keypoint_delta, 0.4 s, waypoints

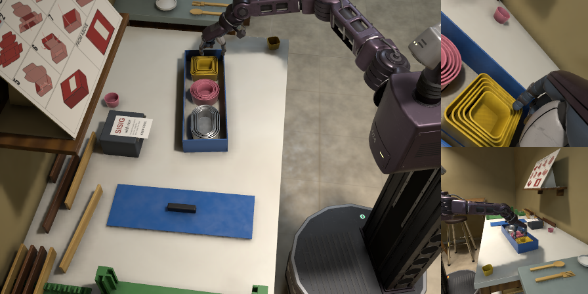R -27 1108 1247, 0 100 0, -100 0 -4, 39, tips 13 3 105, 13 73 106, 5 36 62, -8 34 55, -18 33 50. Base. Camera 1196, 0 79 61, 100 0 0

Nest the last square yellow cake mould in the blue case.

R634508581506500508499501492t500500500i500502500m500500500r500500501l500500501 B500500500
